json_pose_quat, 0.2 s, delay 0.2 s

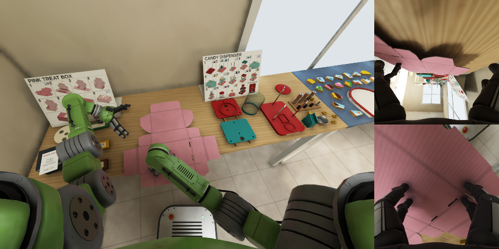R 366 131 868, 24 9 -97, -74 66 -12, 110, tips 19 -64 147, 18 63 146, -18 62 147, -18 -62 147. L 584 337 953, 13 -70 -70, 98 18 0, 126, tips 18 100 127, 18 -101 130, -18 -101 130, -18 100 130. Base. Head 0 55. Camera 104 2 1603, 57 0 -82, 0 -100 0
{"right": {"position": [0.366, 0.131, 0.868], "rotation": [0.127, -0.414, 0.901, -0.010], "gripper": 0.110, "thumb": [0.019, -0.064, 0.147], "index": [0.018, 0.063, 0.146], "middle": [-0.018, 0.062, 0.147], "ring": [-0.018, -0.062, 0.147]}, "left": {"position": [0.584, 0.337, 0.953], "rotation": [0.296, 0.590, 0.710, -0.245], "gripper": 0.126, "thumb": [0.018, 0.100, 0.127], "index": [0.018, -0.101, 0.130], "middle": [-0.018, -0.101, 0.130], "ring": [-0.018, 0.100, 0.130]}, "base": [0.000, 0.000, 0.000], "head": [0.001, 0.959]}

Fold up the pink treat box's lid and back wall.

{"right": {"position": [0.363, 0.130, 0.860], "rotation": [0.265, -0.405, 0.874, -0.046], "thumb": [0.018, -0.063, 0.147], "index": [0.018, 0.063, 0.147], "middle": [-0.018, 0.063, 0.147], "ring": [-0.018, -0.063, 0.147]}, "left": {"thumb": [0.018, 0.101, 0.127], "index": [0.018, -0.102, 0.129], "middle": [-0.018, -0.102, 0.129], "ring": [-0.018, 0.101, 0.129]}}
